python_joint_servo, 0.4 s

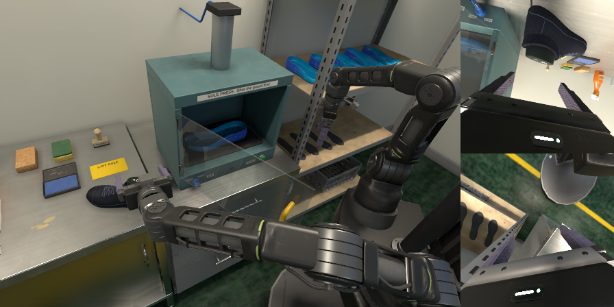R joints -91 35 -139 128 11 64 -55, 273 -398 107, 0 0 -100, 0 100 0, 110. L joints 9 49 8 59 51 40 -94, 811 102 168, 64 -69 -35, 74 68 2, 110. Torso joints 531. Camera 459 561 740, 14 -74 -66, -96 -26 8
right.servo_j([-1.581, 0.615, -2.431, 2.234, 0.189, 1.120, -0.951])
right.gripper.move(0.110)
left.servo_j([0.161, 0.855, 0.145, 1.038, 0.895, 0.699, -1.648])
left.gripper.move(0.110)
torso.move(0.531)

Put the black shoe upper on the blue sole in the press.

right.servo_j([-1.581, 0.616, -2.432, 2.235, 0.188, 1.120, -0.952])
left.servo_j([0.205, 1.093, 0.230, 0.756, 0.938, 0.861, -1.730])
